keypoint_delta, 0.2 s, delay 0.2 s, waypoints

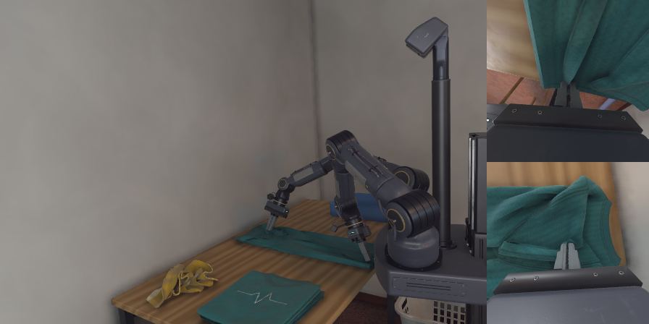R 80 600 1783, -45 88 -17, -72 -24 65, 3. L 434 619 1398, 24 89 -38, 59 18 79, 4. Base. Camera 1404, -1 15 99, 100 8 0

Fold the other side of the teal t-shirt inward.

R499500499498499505505501499 L490498487524500533510505513 B500500500
